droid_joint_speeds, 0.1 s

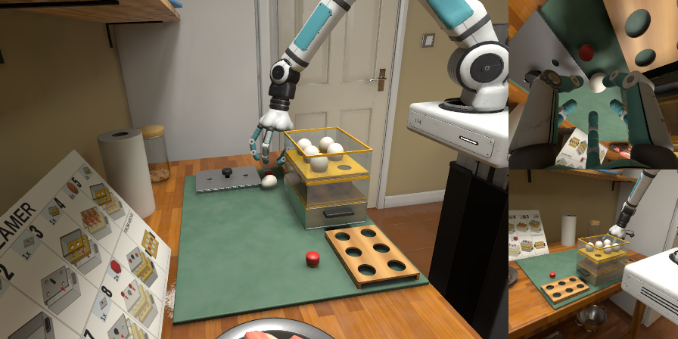R joints 26 31 112 26 31 -143, 562 -177 101, 23 14 -96, -11 99 11, 59, tips 0 -38 146, 36 -12 146, 22 30 146, -22 30 146, -36 -12 146. Torso joints 773. Base. Camera 751 756 459, -14 -91 -38, -99 16 -4

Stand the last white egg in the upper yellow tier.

[-0.01, 0.02, 0.02, 0.18, 0.04, -0.29, 0.62, 0.000, 0.000, 0.000, 0.000, 0.000, 0.000, 0.000, 0.000, 0.000, 0.000, 0.000, 0.000, 0.000, 0.000, 0.000, 0.000, 0.000, 0.000, 0.00]
